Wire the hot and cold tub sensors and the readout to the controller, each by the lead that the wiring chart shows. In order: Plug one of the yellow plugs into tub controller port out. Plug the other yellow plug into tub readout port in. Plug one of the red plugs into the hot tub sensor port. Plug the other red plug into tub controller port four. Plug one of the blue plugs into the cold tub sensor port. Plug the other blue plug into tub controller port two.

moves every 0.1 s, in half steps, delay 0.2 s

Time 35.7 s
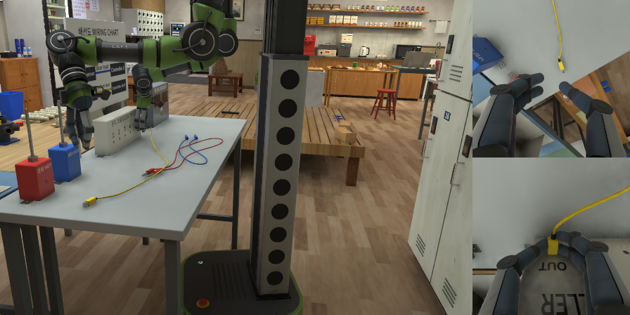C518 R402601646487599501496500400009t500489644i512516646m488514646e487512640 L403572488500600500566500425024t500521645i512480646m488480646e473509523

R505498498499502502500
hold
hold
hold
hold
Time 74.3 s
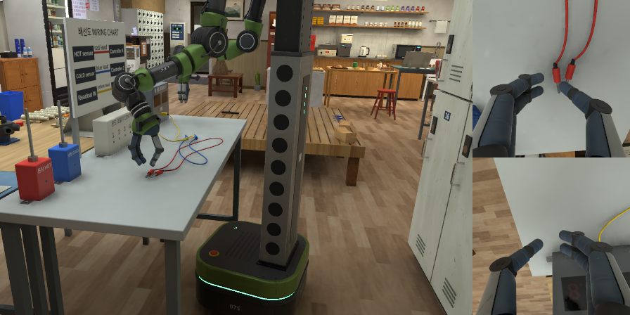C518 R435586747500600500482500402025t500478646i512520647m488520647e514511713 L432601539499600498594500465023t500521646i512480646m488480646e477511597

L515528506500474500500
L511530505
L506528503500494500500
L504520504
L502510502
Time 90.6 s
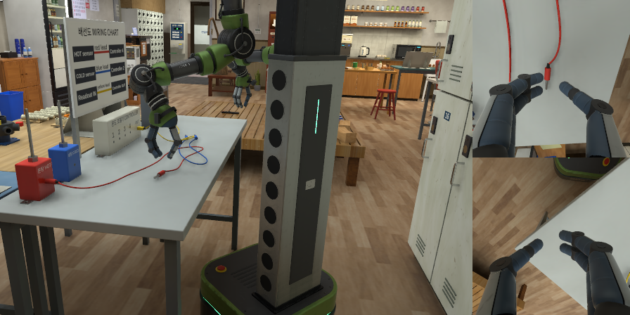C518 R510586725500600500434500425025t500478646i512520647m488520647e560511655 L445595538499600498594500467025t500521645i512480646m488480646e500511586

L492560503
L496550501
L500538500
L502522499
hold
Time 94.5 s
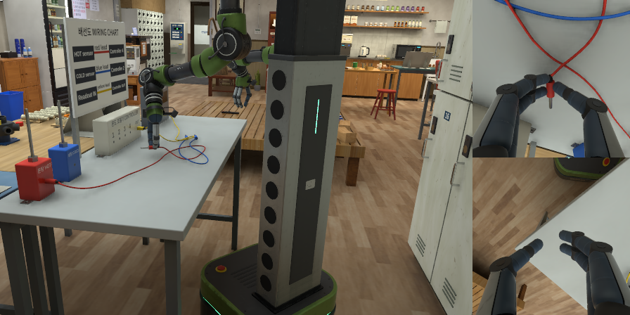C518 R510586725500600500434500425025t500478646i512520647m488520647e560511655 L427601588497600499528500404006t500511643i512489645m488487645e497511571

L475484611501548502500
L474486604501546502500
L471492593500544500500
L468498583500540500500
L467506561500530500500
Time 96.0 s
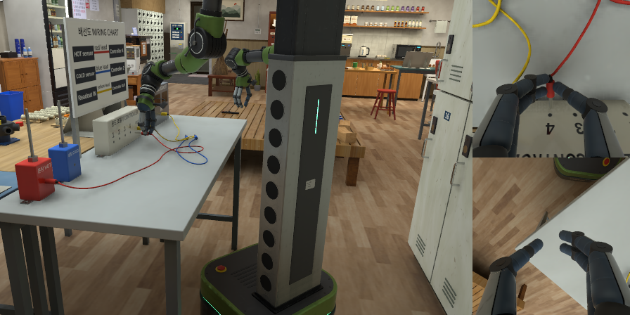C518 R510586725500600500434500425025t500478646i512520647m488520647e560511655 L412599625498600500475500403006t500511643i512489645m488487645e475511586

L480498503
L480498500
L478498502
L478498502
L481498502
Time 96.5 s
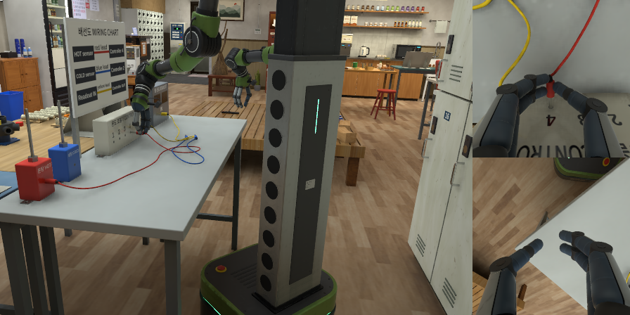C518 R510586725500600500434500425025t500478646i512520647m488520647e560511654 L406599626499600500475500403006t500511643i512489645m488487645e471511589

L487498503
hold
hold
hold
hold
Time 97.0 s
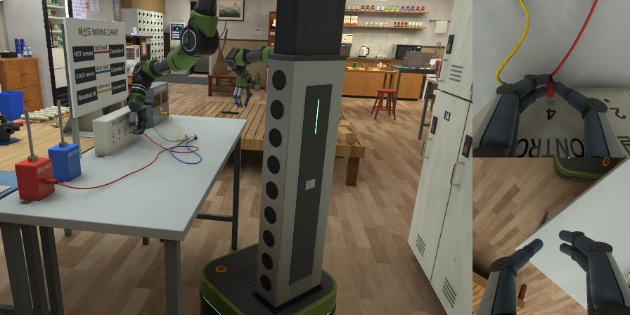C518 R510586725500600500434500425025t500478646i512520647m488520647e560511655 L403599627499600500475500403006t500511643i512489645m488487645e468510591

L488498501t500488495i500510496m500511496
L478498502t500483492i500514494m500515494
L472498504i500515493m500516493
L471498505t500483491
L469498506m500517493
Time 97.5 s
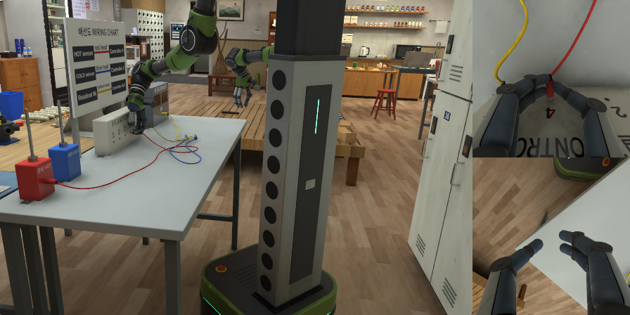C518 R510586725500600500434500425025t500478646i512520647m488520647e560511655 L402599626499600500475500403005t500509642i512488645m488487646e467510592

L474500505t500486494i500513495m500514495
L480498503t500490496i500510496m500511496
L487498503t500493498i500508497m500509497
L498498501
L507498499t500491496i500510496m500511496
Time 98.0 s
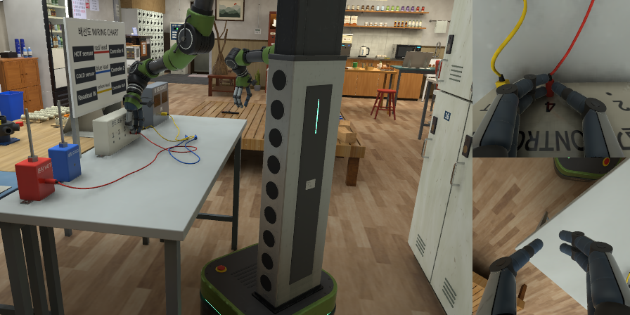C518 R510586725500600500434500425025t500478646i512520647m488520647e560511655 L400599627500600500475500403005t500509643i512488646m488487646e464509593

L510500500
L509500498t500493497i500508497m500509497
Lt500497500i500504499m500505499
Lt500499500i500502499m500503499
Lt500499500
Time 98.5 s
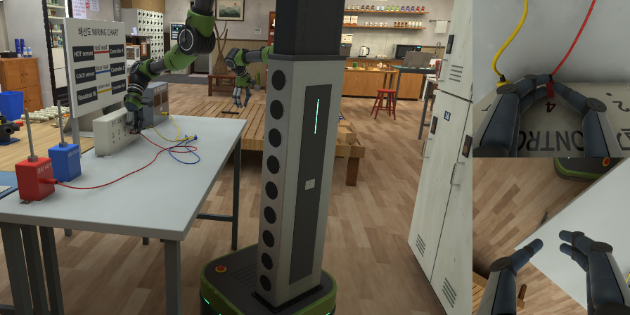C518 R509586725501600500434500425025t500478646i512520647m488520647e560511655 L400599627498600500475500403005t500510643i512489646m488487646e466509592

L506500498499500498500m500503499
L502502499t500501500i500499500m500501499
L499500498t500506501i500495501m500496500
L499498498t500509501i500492501m500493500
L499492498t500509501i500492501m500493501
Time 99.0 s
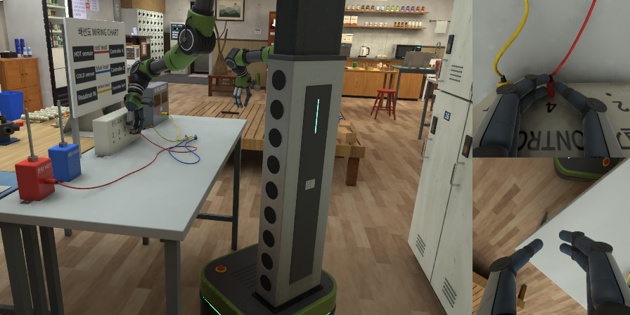C518 R510586725500600500434500425025t500478646i512520647m488520647e560511654 L400599627499600500475499403007t500512644i512488645m488487646e466509592

L503476498t500505501
L510460497
L527448499500502500500
L545446503500506500500
L562458508500518500500
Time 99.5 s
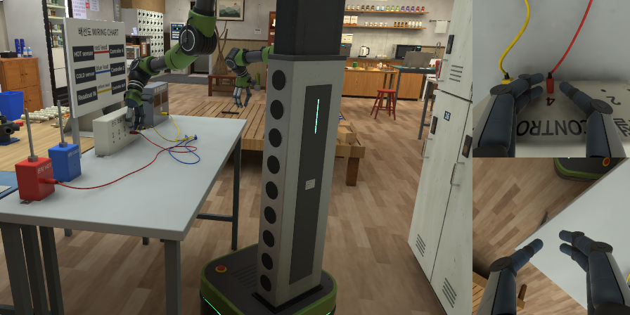C518 R510586725500600500434500425025t500478646i512520647m488520647e560511654 L401595627499600500475500403024t500521646i512480646m488480647e467510591

L568470513500530500500
L570484519500540500500
L573494522500544500500
L574502526502544499500
L574508526502544499500
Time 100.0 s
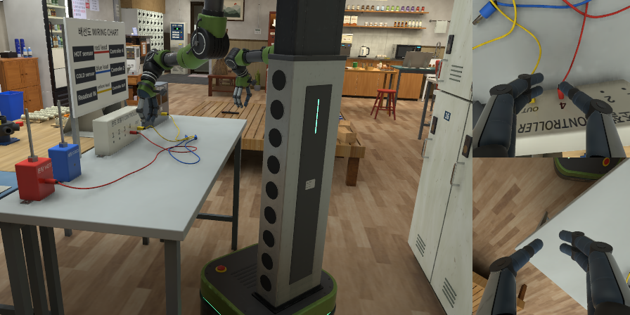C518 R510586725500600500434500425025t500478646i512520647m488520647e560511655 L414587630499600500457499410024t500521646i512480646m488480647e478512584

L572510527502544499500
L571512526500544500500
L569512527500544500500
L569512527502544499500
L572512527502544499500
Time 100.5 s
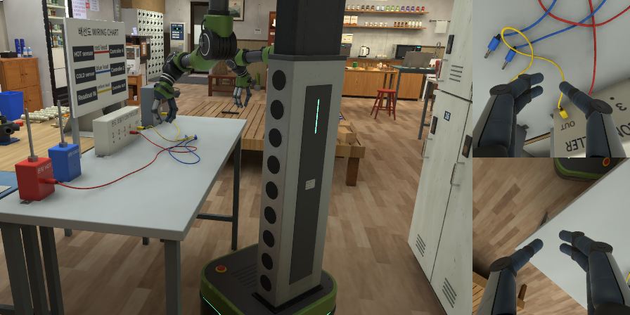C518 R510586725500600500434500425025t500478646i512520647m488520647e560511655 L430589636499600500429499429024t500521646i512480647m488480647e485512576

L572512527502544499500
L572512527502542499500
L571512526502542499500
L569512527502542499500
L568512526502542499500
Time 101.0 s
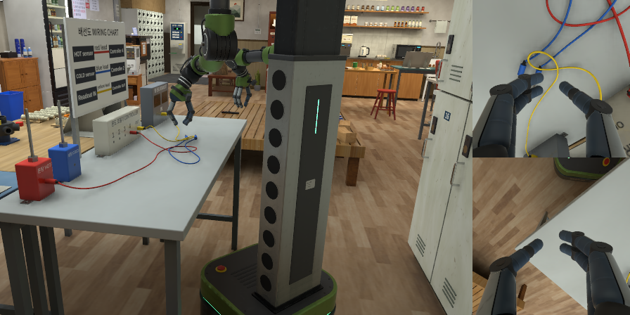C518 R510586725500600500434500425025t500478646i512520647m488520647e560511655 L446592643499600501410499457024t500521646i512480647m488480647e486512571

L560510522502538499500
L550508519502532499500
L531504511500520500500
hold
hold
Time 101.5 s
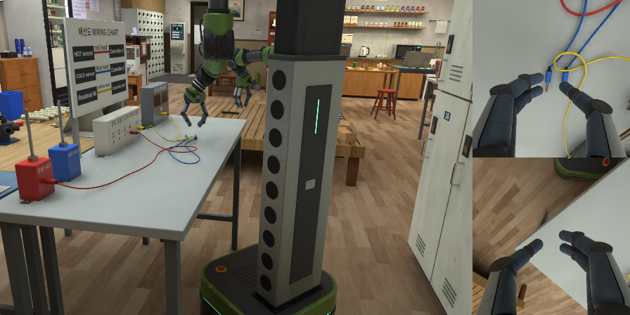C518 R510586725500600500434500425025t500478646i512520647m488520647e560511655 L459595648499600501401499485024t500521646i512480647m488480647e485512568

L502500499
hold
L502504499
L500522500502500499500
L496546501
L496560501502500499500
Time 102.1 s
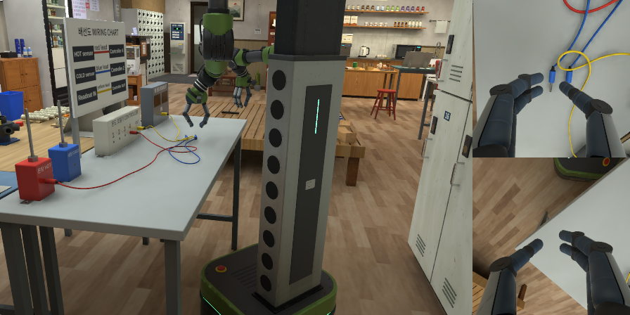C518 R510586725500600500434500425025t500478646i512520647m488520647e560511655 L460595649499600501401499487024t500521646i512480647m488480647e485512569

L497558500
L500548500
L500536497
L502520499
L502508499
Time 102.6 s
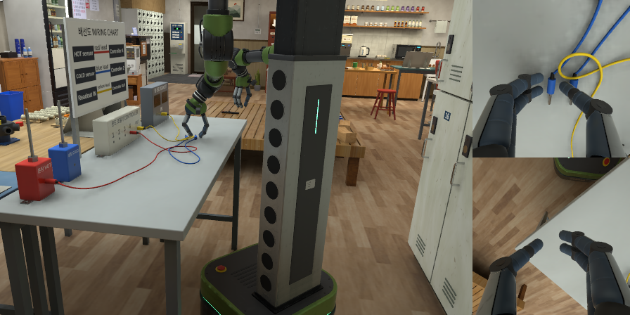C518 R510586725500600500434500425025t500478646i512520647m488520647e560511655 L459607649500600502401500487024t500521646i512480647m488480647e485512573

L502502499
hold
hold
Lt500495500i500505500m500506500
L499502498
Lt500495500
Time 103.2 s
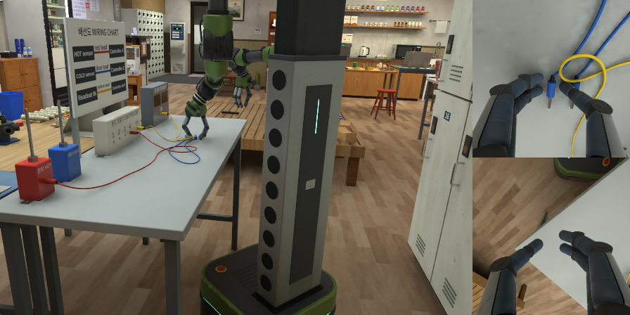C518 R510586725500600500434500425025t500478646i512520647m488520647e560511655 L459609649500600502401500487024t500521646i512480646m488480647e484512574

Lt500495500i500505500m500506500
Lt500495500i500505500m500506500
Lt500495500i500505500m500506500
Lt500499500i500505500m500501500
L503504498i500505500m500500499
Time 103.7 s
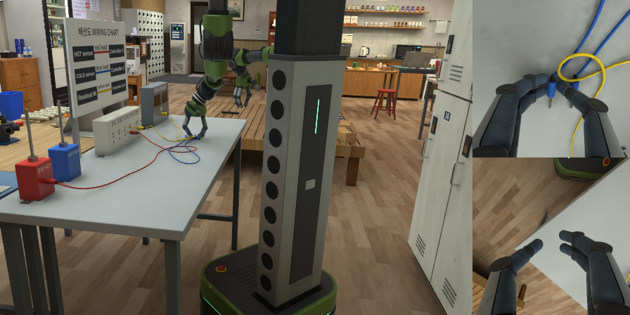C518 R510586725500600500434500425025t500478646i512520647m488520647e560511655 L459609649500600502401500487011t500516646i512487647m488488647e484512574

Li500505500
Lt500498499i500501500m500503499
Lt500492497i500504498m500507498
Lt500486494i500507496m500511496
Lt500483493i500510495m500512495
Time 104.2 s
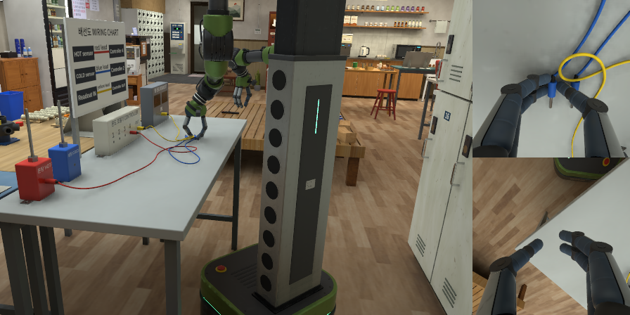C518 R510586725500600500434500425025t500478646i512520647m488520647e560511655 L459609649500600502401500487009t500516646i512491647m488489647e484512575

Lm500512495
hold
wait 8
L514482479500496500500
L522464460499492498500
L507458428496482498500
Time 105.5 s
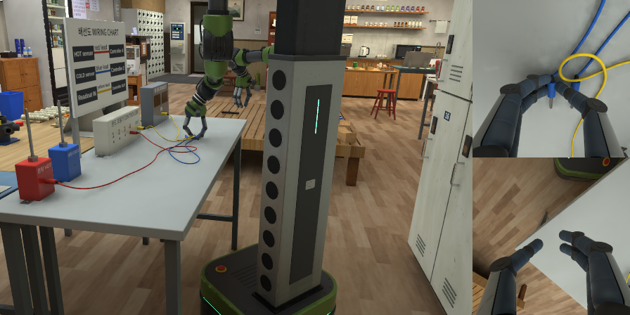C518 R510586725500600500434500425025t500478646i512520647m488520647e560511655 L459609649500600502401500487006t500514645i512491646m488489646e484512575

L478466403494474495500
L447482389492466496500
L430496390492466496500
L420506395493466498500
L417510397494466499500
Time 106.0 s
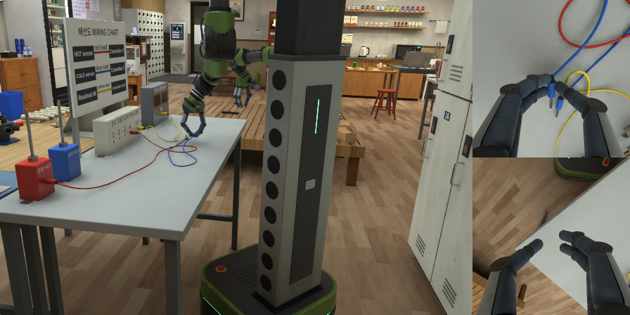C518 R510586725500600500434500425025t500478646i512520647m488520647e560511655 L457602634502600499404502472006t500513645i512491646m488489647e487511561

L419512396494464499500
L420510395493462501500
L424508389494460502500
L429504386494458502500
L435500381495456504500
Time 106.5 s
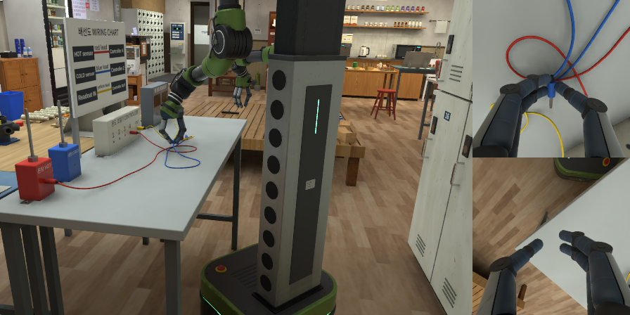C518 R510586725500600500434500425025t500478646i512520647m488520647e560511655 L440604610506600496415503447006t500513645i512491646m488489647e497510559

L441494379495456504500
L447490377496458505500
L453486374498458507500
L459484372499460508500
L460482371499462508500
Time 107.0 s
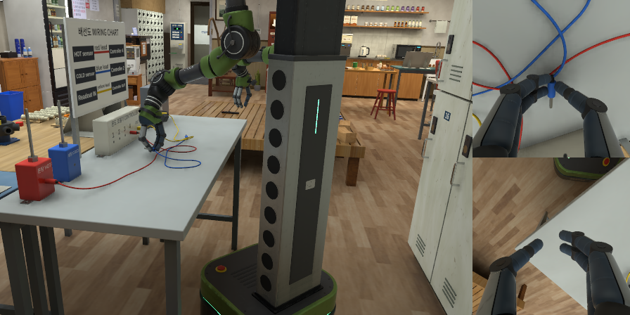C518 R510586725500600500434500425025t500478646i512520647m488520647e560511655 L425604584506600496437501422006t500513645i512491646m488489647e504510568

L462482370499466508500
L462482370501470507500
L462482370501474507500
L460482371501476507500
L458484378501480507500
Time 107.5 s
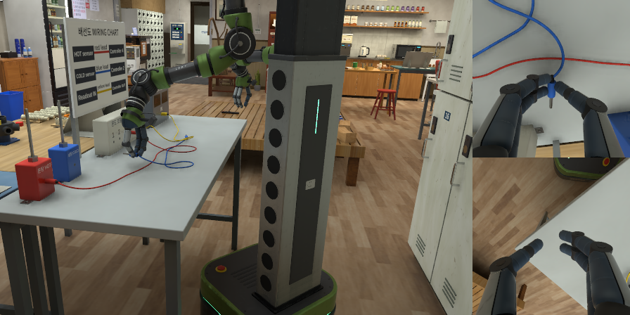C518 R510586725500600500434500425025t500478646i512520647m488520647e560511655 L417601556502600499461500408006t500513645i512491646m488489647e502511578

L456488388499482506500
L452494403501486504500
L452498418501488504500
L453504443
L455510464500496503500
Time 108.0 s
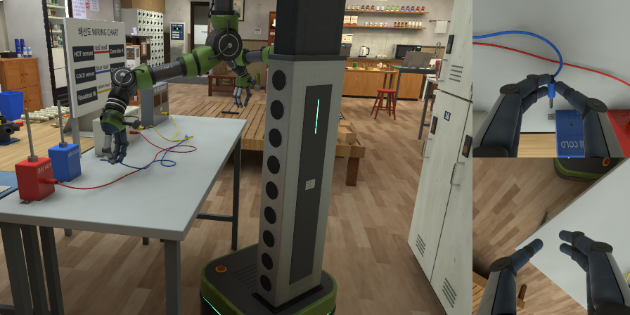C518 R510586725500600500434500425025t500478646i512520647m488520647e560511655 L407598531498600501476500403006t500513645i512491646m488489647e488512578

L469508483
hold
hold
hold
hold
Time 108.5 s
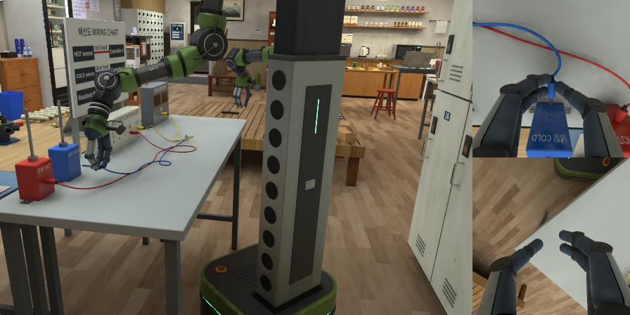C518 R510586725501600500434500425025t500478646i512520647m488520647e560511655 L399600522496600501479500402006t500513645i512491646m488489647e477512574

hold
L490498503499500498500
L478496504
L472496507
L475498504
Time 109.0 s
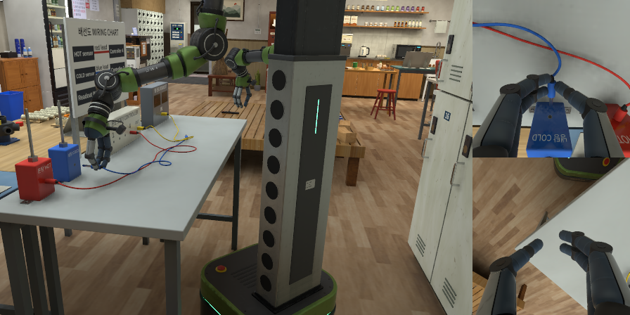C518 R510586725500600500434500425025t500478646i512520647m488520647e560511655 L399599523496600501479500402006t500513645i512491646m488489647e477512574

L480500503
L478498502
L480498503
L478498504
L480498503
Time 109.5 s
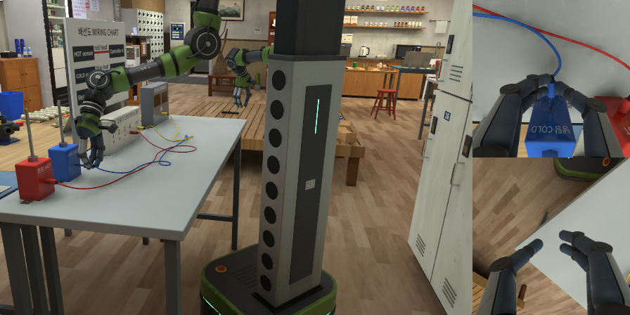C518 R510586725500600500434500425025t500478646i512520647m488520647e560511655 L393599524497600500479500402006t500513645i512491646m488489647e472511572

L481498502
L487498500500500500500
hold
hold
hold
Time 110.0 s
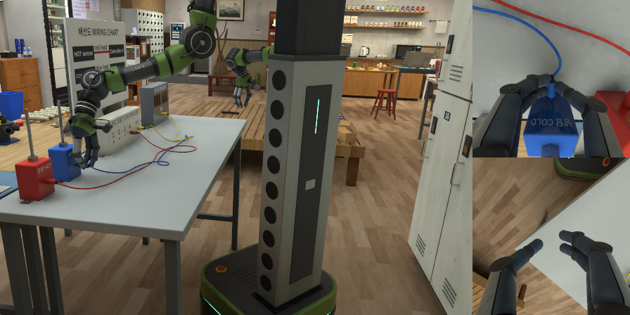C518 R510586725500600500434500425025t500478646i512520647m488520647e560511655 L389599524497600500479500402006t500513645i512491646m488489647e468511570

hold
L488496501t500483493i500513495m500515494
L478496504501502502500t500478489i500517492m500519491
L472496504
L472498504t500478488i500518491m500520491
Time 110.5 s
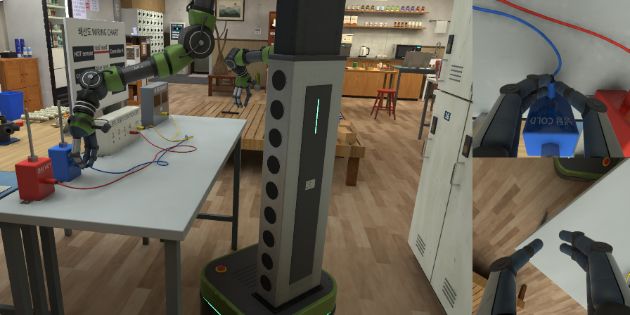C518 R510586725500600500434500425025t500478646i512520647m488520647e560511655 L388599524498600500479500402006t500513645i512491646m488489647e467511570

L470498503
L468498502
L477498503
L486498501
L497496500
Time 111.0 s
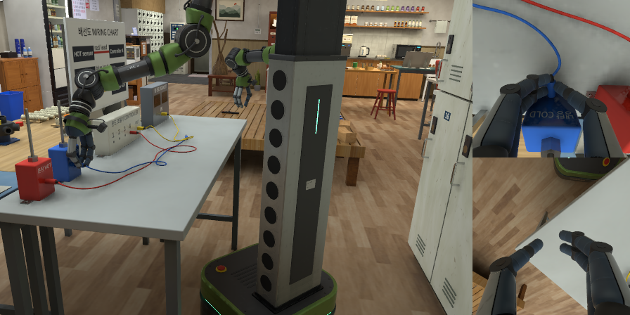C518 R510586725500600500434500425025t500478646i512520647m488520647e560511655 L385599525498600501479500402005t500512644i512491646m488489647e464510569

L508498497
L509498498
hold
hold
hold
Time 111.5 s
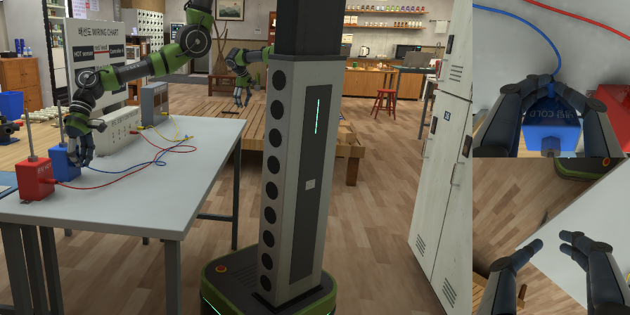C518 R510586725500600500434500425025t500478646i512520647m488520647e560511655 L385599525497600501478500402005t500512644i512491646m488489647e465510570

hold
L503498500t500481491i500515493m500517492
L498498501t500492496i500505497m500507496
L498496501t500504500i500493500m500495499
L500490500t500509501i500489500m500491499
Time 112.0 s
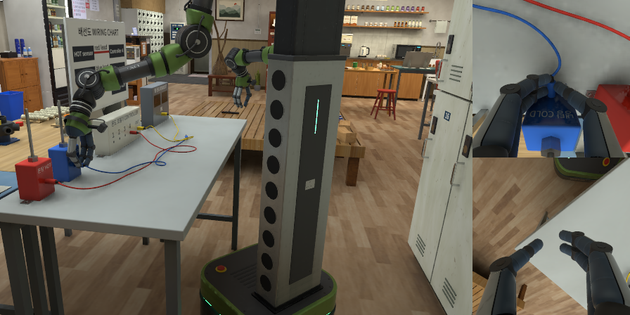C518 R510586725501600500434500425025t500478646i512520647m488520647e560511655 L385599525497600501479500402005t500512644i512491646m488489647e465510570

L504474499t500509502i500488501m500490500
L510458500i500492501
L526448508t500502501i500497501m500497501
L542446521500502500500
L555460551499506498500i500501500
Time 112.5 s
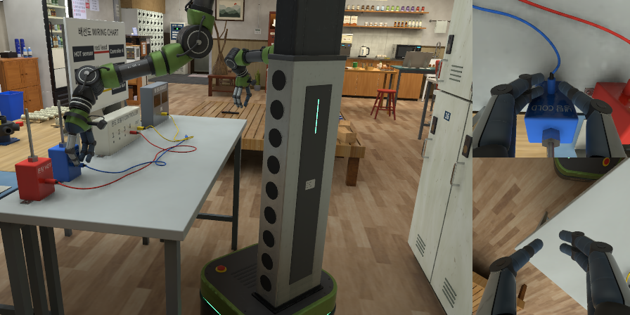C518 R510586725501600500434500425025t500478646i512520647m488520647e560511655 L385596525497600501479500402024t500521646i512480647m488480646e467510570

L560476580499510498500m500501500
L560494603500512497500
L557504613502514499500
L553512616500516497500
L551516615500518497500
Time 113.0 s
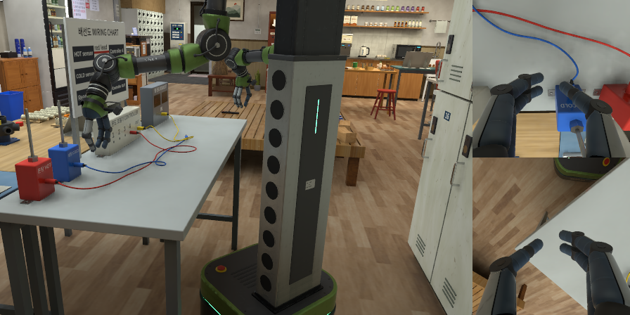C518 R510586725501600500434500425025t500478646i512520647m488520647e560511655 L396588537498600500474499403024t500521646i512480647m488480647e483512576

L551518615500518497500
L553516613502520499500
L554514615502522499500
L556512614500524497500
L556510614502528496500
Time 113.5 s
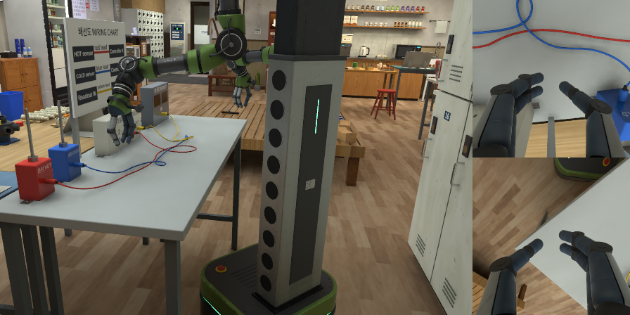C518 R510586725501600500434500425025t500478646i512520647m488520647e560511655 L407591563499600499461499408024t500521646i512480647m488480647e497511576

L557508613502530496500
L560506613502532496500
L562504612502534496500
L564502612503538498500
L563500610503542498500
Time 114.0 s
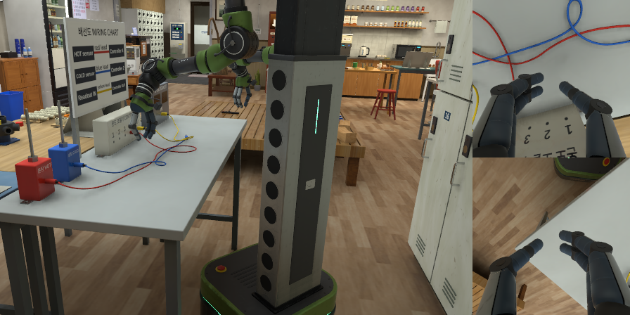C518 R510586725500600500434500425025t500478646i512520647m488520647e560511655 L419593589501600498443499418024t500521646i512480647m488480647e502510568

L563500610503544498500
L563500610503544498500
L563500610504544499500
L560500610504544499500
L558502604506542501500
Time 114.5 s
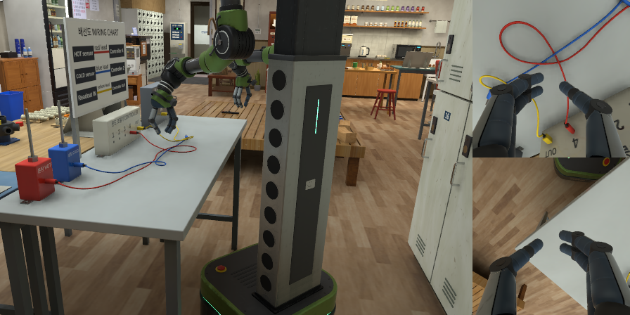C518 R510586725500600500434500425025t500478646i512520647m488520647e560511655 L433594613502600498420500440024t500521646i512480647m488480647e497510561

L553502598506540501500
L548502587506536501500
L543502578504532502500
L536502566503526500500
L528502552503520500500
